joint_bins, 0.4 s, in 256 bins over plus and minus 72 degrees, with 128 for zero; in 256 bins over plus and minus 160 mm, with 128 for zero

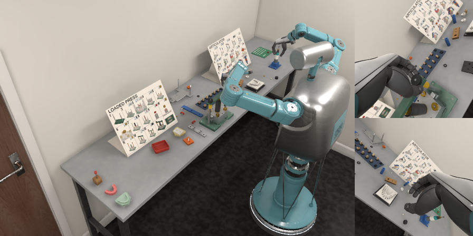R joints 128 82 -87 124 87 -87 42, 427 -352 297, 0 0 -100, 100 0 0, 28, tips 15 25 124, 23 69 125, 7 68 126. L joints 118 36 -100 110 74 -66 61, 522 94 212, -1 1 -100, -95 32 1, 31, tips 15 -25 124, 24 -71 125, 6 -71 125. Torso joints 285. Base. Camera -358 1575 1388, 50 -57 -64, -75 -66 0

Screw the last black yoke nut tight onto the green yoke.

128 128 128 128 128 128 128 74 128 128 128 128 128 128 128 128 128 133 100 122 113 135 84 207 86 128 129 128 128 128 128 128 127 129 128 128 128 128
